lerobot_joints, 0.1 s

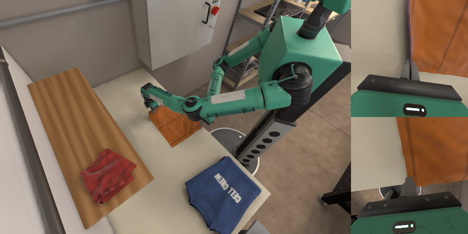R joints 41 1 -90 91 37 -84 35, 359 155 813, 6 11 -99, 82 -57 -1, 0. L joints 63 12 -83 41 76 -76 -96, 718 159 830, -10 -1 -99, -82 57 8, 3. Torso joints 782. Base. Camera 405 824 1776, 13 -57 -81, -96 -29 5
{"right_j1.pos": 40.8, "right_j2.pos": 1.1, "right_j3.pos": -90.5, "right_j4.pos": 91.1, "right_j5.pos": 36.8, "right_j6.pos": -83.6, "right_j7.pos": 35.2, "right_grip.pos": 0, "left_j1.pos": 63.3, "left_j2.pos": 12.4, "left_j3.pos": -83.1, "left_j4.pos": 40.5, "left_j5.pos": 75.5, "left_j6.pos": -75.7, "left_j7.pos": -96.2, "left_grip.pos": 3, "t1.pos": 781.5, "forward.pos": 0.0, "left.pos": 0.0, "turn_left.pos": 0.0}

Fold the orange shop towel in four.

{"right_j1.pos": 40.9, "right_j2.pos": 0.0, "right_j3.pos": -90.4, "right_j4.pos": 88.7, "right_j5.pos": 38.2, "right_j6.pos": -84.4, "right_j7.pos": 34.2, "right_grip.pos": 0, "left_j1.pos": 63.3, "left_j2.pos": 12.4, "left_j3.pos": -83.1, "left_j4.pos": 40.5, "left_j5.pos": 75.5, "left_j6.pos": -75.8, "left_j7.pos": -96.2, "left_grip.pos": 0, "t1.pos": 781.5, "forward.pos": 0.2, "left.pos": -0.2, "turn_left.pos": 0.0}
